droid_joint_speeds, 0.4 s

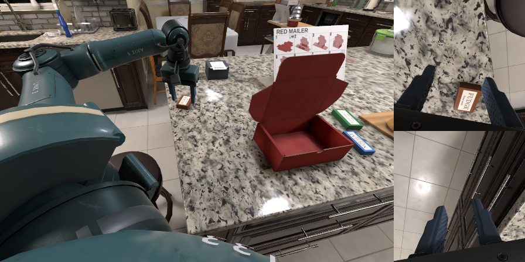R joints 120 57 -110 119 -82 82 -120, 422 -233 1060, 17 0 -98, 1 100 0, 32. L joints 100 84 -91 104 -95 92 -130, 416 470 1036, 14 9 -99, -50 86 1, 61. Torso joints 414. Base. Head 46 42. Camera 87 60 1349, 52 54 -67, 72 -69 0

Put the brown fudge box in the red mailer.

[0.00, 0.00, 0.00, 0.00, 0.00, 0.00, 0.00, 0.70, -0.17, -0.23, -0.03, -0.78, -0.03, -0.25, -0.49, 0.09, 0.000, 0.000, 0.000, 0.000, 0.00, 0.00]
